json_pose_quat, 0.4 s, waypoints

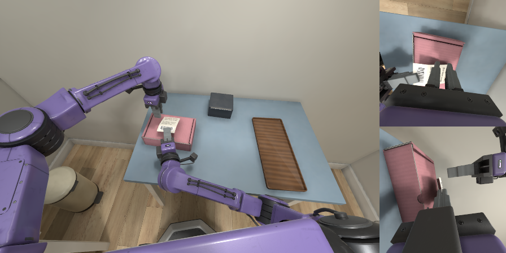R 505 32 105, 99 4 -10, 10 1 99, 0. L 590 62 130, 0 0 -100, 95 -30 0, 17. Base. Head -8 53. Camera 123 -9 634, 60 -8 -80, -14 -99 0
{"right": {"position": [0.505, 0.032, 0.105], "rotation": [0.465, 0.514, 0.535, 0.483], "gripper": 0.000}, "left": {"position": [0.590, 0.062, 0.130], "rotation": [0.002, -0.806, -0.592, 0.000], "gripper": 0.017}, "base": [0.000, 0.000, 0.000], "head": [-0.139, 0.926]}

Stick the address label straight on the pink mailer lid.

{"right": {"position": [0.509, 0.029, 0.083], "rotation": [0.467, 0.516, 0.533, 0.481]}, "left": {"position": [0.582, 0.011, 0.076], "rotation": [0.002, -0.808, -0.589, 0.000]}}
